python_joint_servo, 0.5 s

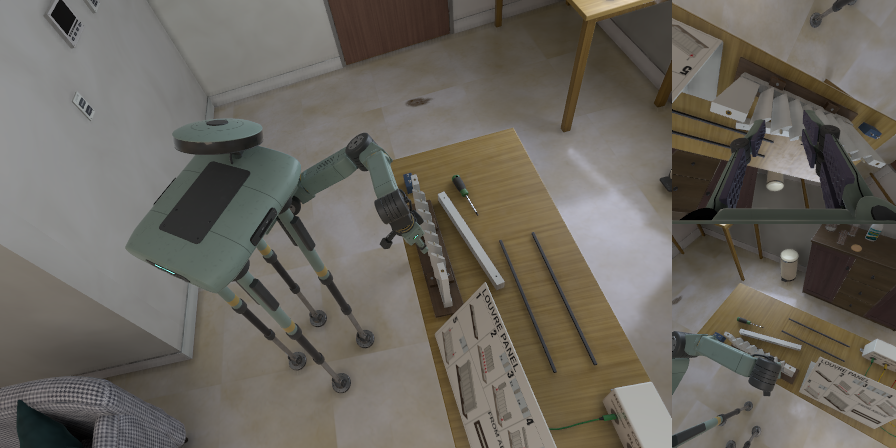R joints 56 114 74 80 80 115 71, 184 -535 1076, 22 -7 -97, 48 87 4, 47. Torso joints 615. Base. Camera -398 -902 2170, 41 46 -79, 46 -85 -26
arm.servo_j([0.973, 1.995, 1.300, 1.397, 1.390, 2.011, 1.238])
arm.gripper.move(0.047)
torso.move(0.615)
base.move(0.000, 0.000, 0.000)

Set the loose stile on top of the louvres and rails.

arm.servo_j([0.863, 1.966, 1.270, 1.015, 1.137, 1.994, 1.232])
